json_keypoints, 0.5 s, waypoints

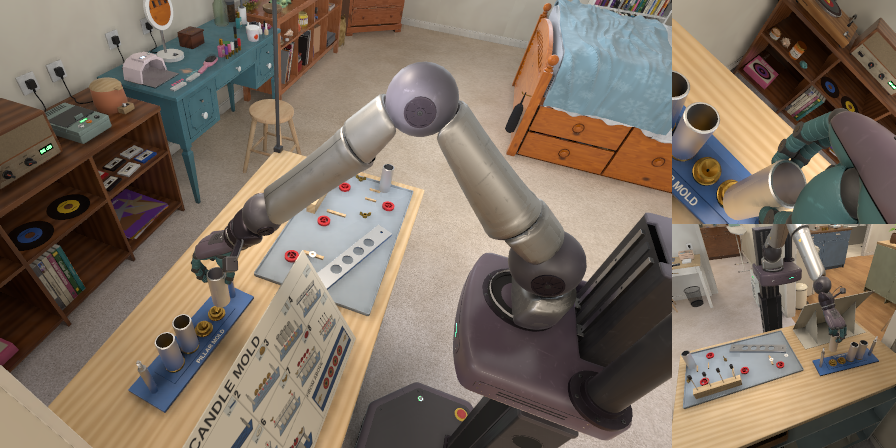R 664 102 177, -1 0 -100, 99 15 -1, 33, tips 15 23 124, 23 71 125, 6 70 125, -10 43 56, -22 42 51. Base. Camera 279 539 891, 20 -69 -70, -93 -35 8
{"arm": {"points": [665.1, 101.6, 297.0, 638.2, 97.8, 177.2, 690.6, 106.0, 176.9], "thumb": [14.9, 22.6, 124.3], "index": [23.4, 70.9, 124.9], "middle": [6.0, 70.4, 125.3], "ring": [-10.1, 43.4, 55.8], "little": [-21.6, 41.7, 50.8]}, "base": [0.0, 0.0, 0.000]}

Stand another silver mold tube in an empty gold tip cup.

{"arm": {"points": [694.5, 152.9, 262.2, 675.4, 152.5, 142.2, 713.5, 153.6, 142.2], "thumb": [15.8, 39.2, 120.5], "index": [22.5, 62.8, 123.3], "middle": [5.9, 62.5, 123.0], "ring": [-10.2, 43.7, 55.6], "little": [-21.2, 41.7, 50.7]}, "base": [-0.2, -0.1, 0.000]}
